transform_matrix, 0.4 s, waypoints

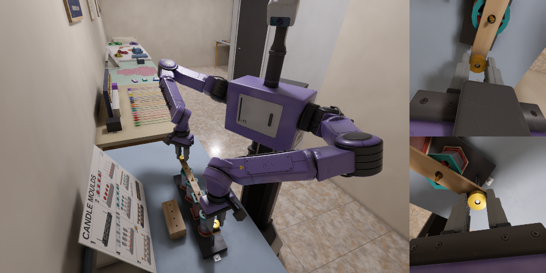R 366 -220 144, -1 0 -100, 27 -96 0, 29. L 535 110 145, 0 0 -100, -93 36 0, 27. Base. Camera 872 341 718, -65 -55 -52, -66 75 3
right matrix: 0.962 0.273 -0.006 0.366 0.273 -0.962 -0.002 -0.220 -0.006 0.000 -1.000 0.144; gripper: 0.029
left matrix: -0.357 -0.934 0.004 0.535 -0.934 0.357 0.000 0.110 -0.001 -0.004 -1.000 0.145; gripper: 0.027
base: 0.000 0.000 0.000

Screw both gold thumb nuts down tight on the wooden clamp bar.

right matrix: 0.728 -0.686 -0.001 0.367 -0.686 -0.728 0.005 -0.219 -0.004 -0.003 -1.000 0.144; gripper: 0.000
left matrix: -0.985 -0.175 0.002 0.535 -0.175 0.985 -0.003 0.110 -0.002 -0.004 -1.000 0.145; gripper: 0.000
